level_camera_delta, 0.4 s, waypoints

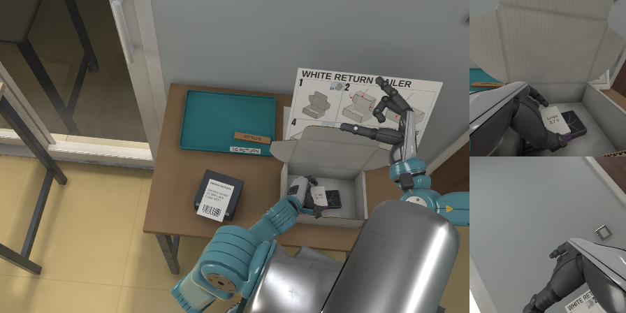R 292 664 454, -77 7 64, 60 -29 75, 72, tips 15 -12 123, 15 105 124, 6 44 75. L 312 1146 450, 71 71 5, 8 -1 -100, 45, tips 16 -6 125, 15 -88 125, 6 -44 64. Base. Camera 1997, 5 89 45, 100 -6 0

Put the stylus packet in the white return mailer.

R500500500500500500499t500500500i500500500m500500500 L496496500500500500503t499503500i500499500m500500509
